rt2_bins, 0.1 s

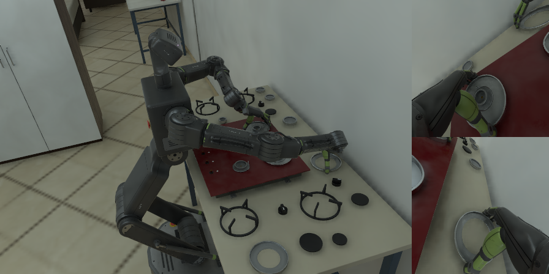R 637 -231 7, 1 2 -100, 44 90 2, 96, tips 16 -22 117, 21 116 119, 4 116 120, -13 110 121, -28 103 103. L 434 70 55, 2 0 -100, -100 -7 -2, 96, tips 15 22 117, 21 -115 119, 4 -115 121, -13 -109 121, -28 -104 102. Base. Camera -53 -1255 983, 14 82 -56, 96 -24 -11

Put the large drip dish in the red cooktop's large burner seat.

0 128 128 132 128 128 128 0 127 130 128 128 127 129 128 128 128 128 127 128 128 128 128 128 128 128 128 128 128 0 127 132 126 129 123 126 127 126 127 127 125 127 128 128 128 128 128 128
